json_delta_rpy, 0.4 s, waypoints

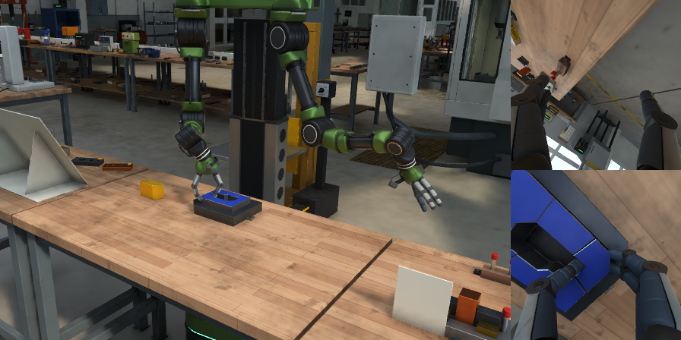R 395 57 950, 18 10 -98, 67 -74 5, 31, tips 0 -24 145, 12 26 146, -12 24 146. L 246 825 1026, 19 62 -77, -83 -32 -46, 126, tips 0 75 145, 12 -74 147, -12 -74 147. Base. Camera 1803 992 1621, -84 -44 -32, -47 88 2

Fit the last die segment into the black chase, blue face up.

{"right": {"position": {"x": 0.2, "y": -0.1, "z": -1.2}, "grip": 0.32, "thumb": {"thumb_x": 0.0, "thumb_y": -5.0, "thumb_z": 0.8}, "index": {"index_x": 0.0, "index_y": 5.2, "index_z": 0.4}, "middle": {"middle_x": 0.0, "middle_y": 5.2, "middle_z": 0.4}}, "left": {"rotation": {"roll": 0.0, "pitch": -0.1, "yaw": 0.0}}, "base": {"forward": 0.2, "left": 0.1, "turn_left": 0.0}}
